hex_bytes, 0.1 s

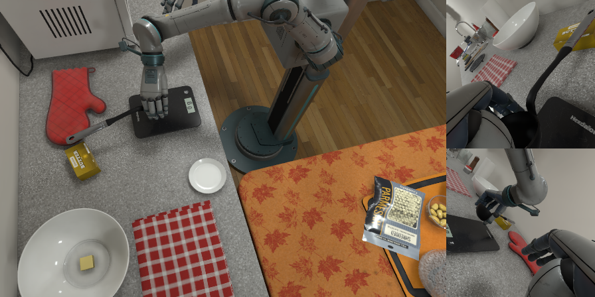R -82 677 810, -21 94 -27, -58 -35 -74, 93, tips 15 -10 122, 21 103 119, 4 105 123, -13 105 119, -28 102 98. L -156 761 494, 7 100 -6, 3 6 100, 55, tips 15 -14 122, 22 -85 123, 4 -84 123, -13 -81 119, -27 -81 107. Camera 849, 7 90 42, 100 -8 0

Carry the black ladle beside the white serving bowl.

8008008008008008000008008008008008008008008008008008008008008008007EB6DA8048547E18B2904800800800800800800800800800800800800800800800
